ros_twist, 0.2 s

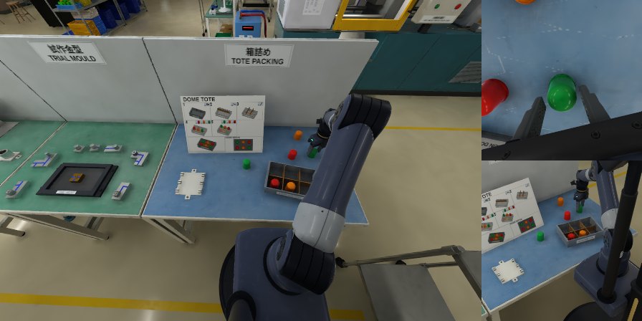R 585 -224 40, 0 1 -100, 35 -94 -1, 52. Base. Camera 15 155 713, 59 2 -81, 3 -100 0

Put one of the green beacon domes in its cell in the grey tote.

twist: {linear: {x: 0.000, y: 0.000, z: 0.000}, angular: {x: 0.00, y: 0.00, z: 0.00}}
gripper: {position: 0.012}
cmd_vel: {linear: {x: 0.000, y: 0.000}, angular: {z: 0.00}}
